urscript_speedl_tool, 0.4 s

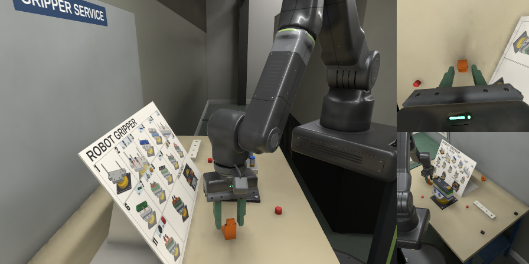R 59 379 476, 0 100 0, -98 0 -18, 42. Base. Camera 1201, -1 32 95, 100 3 0

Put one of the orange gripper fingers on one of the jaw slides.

speedl(in_tool([0.001, -0.001, 0.059, 0.00, 0.00, 0.00]), a=5)
rq_move(159)
set_base([0.000, 0.000, 0.000])
